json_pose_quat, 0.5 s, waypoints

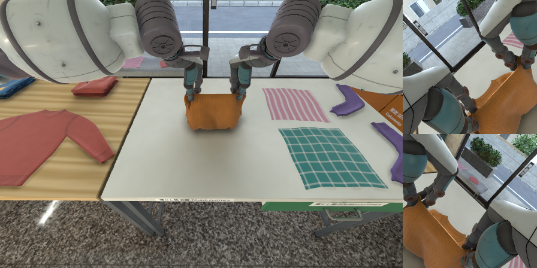R 719 -125 966, 1 0 -100, 95 31 1, 2, tips 20 41 154, 30 62 155, 7 64 154. L 717 32 964, 0 0 -100, -95 31 0, 1, tips 22 -43 154, 34 -65 155, 6 -65 155. Base. Head 0 48. Camera 244 0 1275, 67 0 -74, 0 -100 0
{"right": {"position": [0.719, -0.125, 0.966], "rotation": [0.003, 0.589, 0.808, 0.005], "gripper": 0.002, "thumb": [0.020, 0.041, 0.154], "index": [0.030, 0.062, 0.155], "middle": [0.007, 0.064, 0.154]}, "left": {"position": [0.717, 0.032, 0.964], "rotation": [0.001, -0.589, 0.808, 0.001], "gripper": 0.001, "thumb": [0.022, -0.043, 0.154], "index": [0.034, -0.065, 0.155], "middle": [0.006, -0.065, 0.155]}, "base": [0.000, 0.000, 0.000], "head": [0.003, 0.838]}

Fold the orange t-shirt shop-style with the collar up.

{"right": {"position": [0.678, -0.126, 0.932], "rotation": [0.001, 0.588, 0.809, 0.003], "gripper": 0.000, "thumb": [0.025, 0.079, 0.138], "index": [0.028, 0.039, 0.144], "middle": [0.007, 0.054, 0.149]}, "left": {"position": [0.675, 0.033, 0.931], "rotation": [0.000, -0.588, 0.809, 0.003], "gripper": 0.000, "thumb": [0.025, -0.078, 0.139], "index": [0.028, -0.043, 0.145], "middle": [0.007, -0.053, 0.149]}}
